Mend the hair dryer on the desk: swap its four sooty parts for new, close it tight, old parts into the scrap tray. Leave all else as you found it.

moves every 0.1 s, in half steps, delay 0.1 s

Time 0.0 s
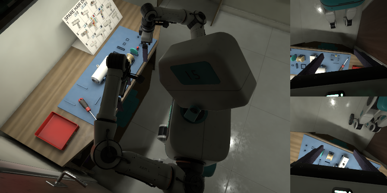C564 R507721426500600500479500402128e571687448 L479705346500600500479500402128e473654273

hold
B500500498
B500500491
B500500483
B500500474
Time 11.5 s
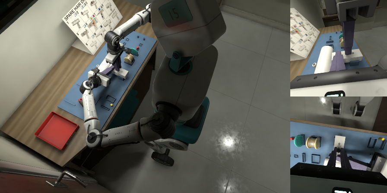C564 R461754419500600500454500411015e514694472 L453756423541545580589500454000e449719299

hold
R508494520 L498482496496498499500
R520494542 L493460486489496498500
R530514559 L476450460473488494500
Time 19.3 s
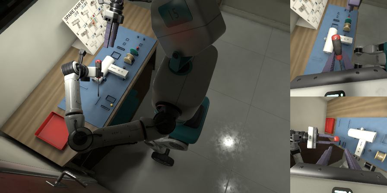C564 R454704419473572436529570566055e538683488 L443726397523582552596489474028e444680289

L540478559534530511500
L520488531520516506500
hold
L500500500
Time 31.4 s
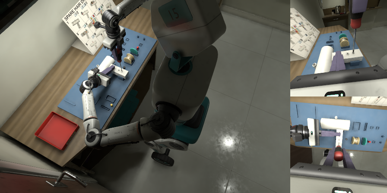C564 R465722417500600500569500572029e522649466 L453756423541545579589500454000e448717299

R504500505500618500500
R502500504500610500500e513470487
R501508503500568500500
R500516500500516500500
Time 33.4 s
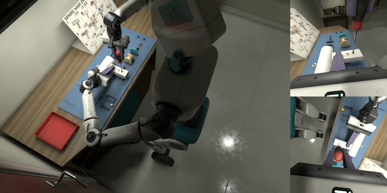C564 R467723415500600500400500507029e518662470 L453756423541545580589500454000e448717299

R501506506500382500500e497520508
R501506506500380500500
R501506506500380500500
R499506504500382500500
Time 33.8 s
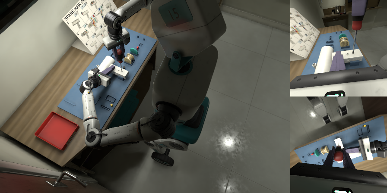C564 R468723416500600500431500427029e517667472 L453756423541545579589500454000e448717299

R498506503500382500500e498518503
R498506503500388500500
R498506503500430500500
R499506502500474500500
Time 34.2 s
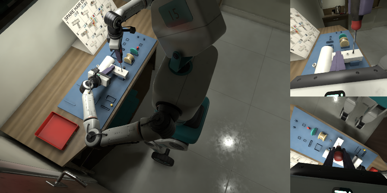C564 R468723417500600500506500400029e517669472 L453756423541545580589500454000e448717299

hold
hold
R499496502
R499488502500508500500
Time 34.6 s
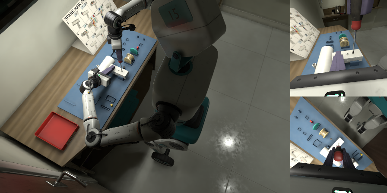C564 R468723417500600500511500401029e517669472 L453756423541545580589500454000e448717299

R501488498500548500500
R502494497500592500500
R501500496500612500500e505476496
R499500494498616499500
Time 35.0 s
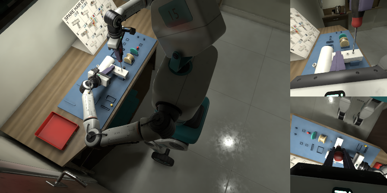C564 R468722416500600501455501411029e517666471 L453756423541545579589500454000e448717299

R498500496499618502500
R497500498499618502500
R497500498500616500500e506476495
R497500498498616499500
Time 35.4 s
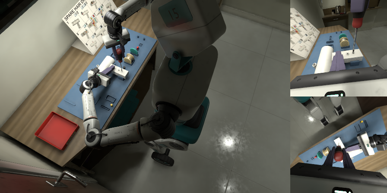C564 R467722415500600500402500479029e518662470 L453756423541545579589500454000e448717299

R497498498500618500500
R496500499500618500500
R494500501500616500500
R494500501499616502500e507476493
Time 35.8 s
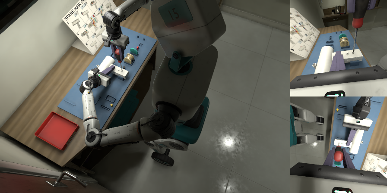C564 R467722415500600500422500562029e519658469 L453756423541545579589500454000e448717299

R496500502499618502500
R496500502500618500500
R497500505500616500500e508472488
R497500505500616500500
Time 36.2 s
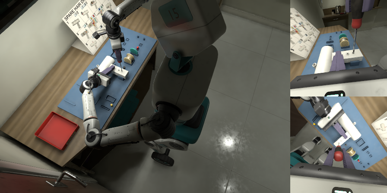C564 R466722416500600500499500600029e521652467 L453756423541545579589500454000e448717299

R499498504500618500500
R499500504500618500500
R501500506500616500500e513470487
R502500504500616500500
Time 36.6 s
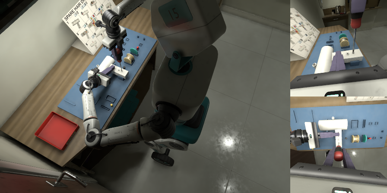C564 R466722417500600500577500564029e523646465 L453756423541545579589500454000e448717299

R502498504500616500500
R502500504500608500500
R502510501498568499500
R500516500498516499500
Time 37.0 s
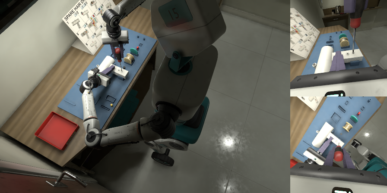C564 R466723417500600500600500497029e525642462 L453756423541545579589500454000e448717299

R498512499500454500500
R497508498500406500500e490522510
R497506498500386500500
R497506498500382500500
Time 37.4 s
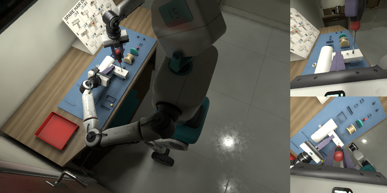C564 R466723417500600500587500550029e523645464 L453756423541545580589500454000e448717299

R499506497500382500500
R499506497500380500500
R499506497500380500500e491526513
R501506498498382499500
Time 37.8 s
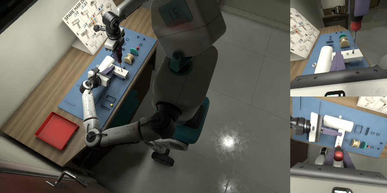C564 R466723416500600501516499599029e521651466 L453756423541545579589500454000e448717299

R501506498498382499500
R504506498500380500500
R504506501500380500500e496524509
R503506502498380499500
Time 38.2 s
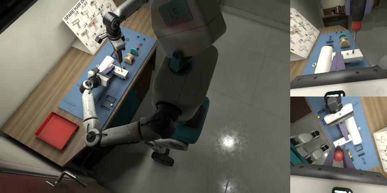C564 R466723415500600501434499575029e519657468 L453756423541545580589500454000e448717299

R503506502498380499500
R503506502500380500500e494522508
R503506502500382500500
R503506502501382498500
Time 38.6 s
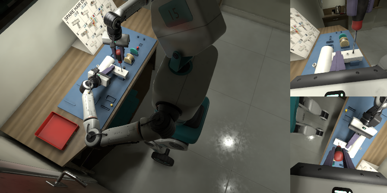C564 R467723415500600500400500496029e519661470 L453756423541545579589500454000e448717299

R502506504501380498500
R502506504500380500500e498520506
R501506506500382500500
R499506504500380500500
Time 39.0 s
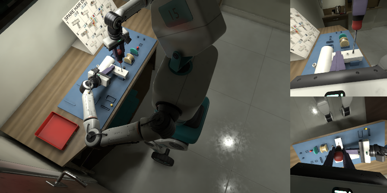C564 R468723416499600500439500420029e518666471 L453756423541545580589500454000e448717299

R498506503500380500500
R498506503500390500500e498516503
R498506503500430500500
hold
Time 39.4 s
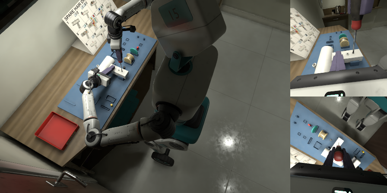C564 R468723417500600500508500400029e517669472 L453756423541545580589500454000e448717299

R499506502500494500500
hold
hold
R499496502
R499488502500508500500
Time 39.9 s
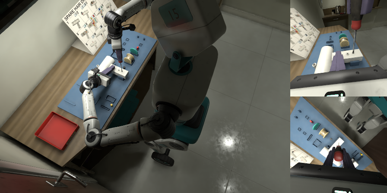C564 R468723417500600500510500401029e517669472 L453756423541545579589500454000e448717299

R500488500500548500500
R502496497500592500500
R501500496498612499500
R498500496498616499500e505478496
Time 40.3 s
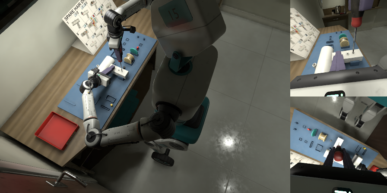C564 R468722416500600501465500407029e517666471 L453756423541545579589500454000e448717299

R498500496500618500500
R498498496500618500500
R497500498499616502500
R498500499499616502500e506476495
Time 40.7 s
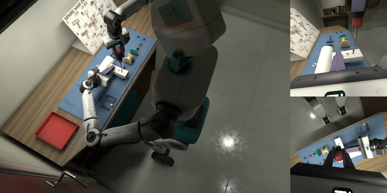C564 R467722415500600500405500468029e518662470 L453756423541545579589500454000e448717299

R497500498500618500500
R496500499498618499500
R494500501498616499500e507478493
R496498502500616500500
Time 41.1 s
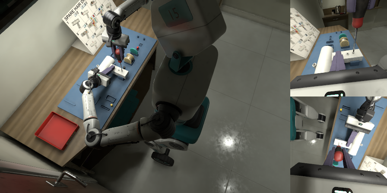C564 R467722415500600500416500554029e519656468 L453756423541545579589500454000e448717299

R497498501500616500500
R496500502500618500500
R495500504500618500500e510472490
R498500503500616500500
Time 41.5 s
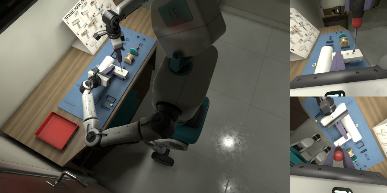C564 R466722416500600500488500599029e521651466 L453756423541545579589500454000e448717299

R499500504500616500500
R501500506500618500500
R501500506500618500500e513468485
R502500504501616498500
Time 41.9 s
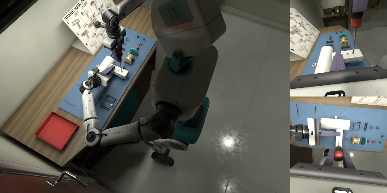C564 R466722417500600500570500572029e524645464 L453756423541545579589500454000e448717299

R502500501501616498500
R502500501500608500500
R502508501500568500500
R501516503500516500500
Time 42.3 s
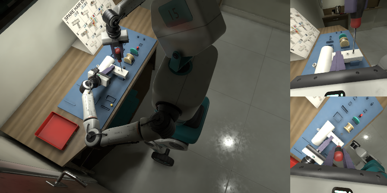C564 R466722417500600500600500499029e526640461 L453756423541545579589500454000e448717299

R498514499500454500500
R497506498500406500500
R497506498500386500500e489528517
R497506498498382499500
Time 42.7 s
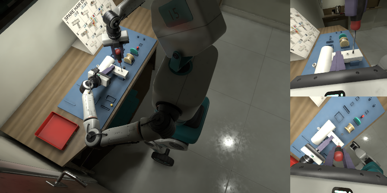C564 R466723417500600501592500540029e523644463 L453756423541545579589500454000e448717299

R499506497498382499500
R499506497498380499500
R501506498498380499500e493528514
R501506498498382499500
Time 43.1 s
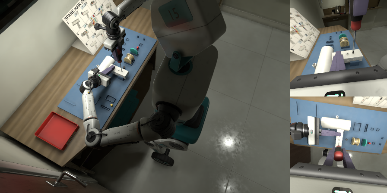C564 R466723416500600501527499596029e521651466 L453756423541545580589500454000e448717299

R504506498500382500500
R504506498500380500500
R504506501498380499500e495526511
R503506502498380499500
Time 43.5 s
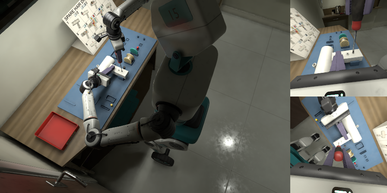C564 R466723415500600501443499582029e520656468 L453756423541545580589500454000e448717299

R503506502500380500500
R503506502501382498500
R502506504501382498500e494520505
R502506504501380498500
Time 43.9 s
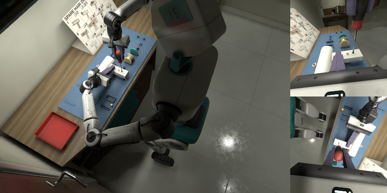C564 R467723415500600500400500508029e519661470 L453756423541545580589500454000e448717299

R502506504500380500500
R501506506500382500500
R499506504500382500500e497520505
R499506504500380500500
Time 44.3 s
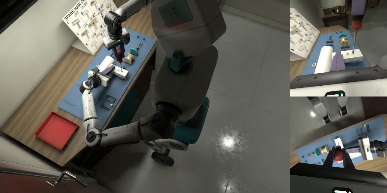C564 R468723416500600500431500428029e518665471 L453756423541545579589500454000e448717299

R498506503500380500500
R498506503500390500500
R499506502500430500500
Re502500501
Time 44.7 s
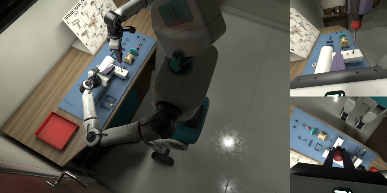C564 R467723417500600500505500400029e517669472 L453756423541545579589500454000e448717299

R499506502500494500500
hold
hold
R500496500
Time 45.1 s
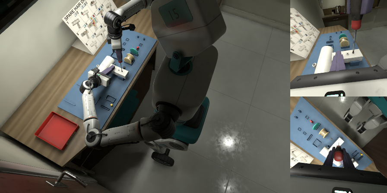C564 R467723417500600500511500401029e517668472 L453756423541545579589500454000e448717299

R502488501500508500500
R500488500500548500500
R501494498500592500500
R499500497500612500500
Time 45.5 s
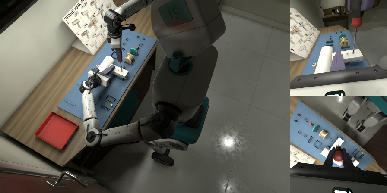C564 R468721417500600500485500401029e517666471 L453756423541545579589500454000e448717299

R498500496500616500500e507478497
R498500496497618501500
R498500496499618502500
R498500499500616500500e506478495
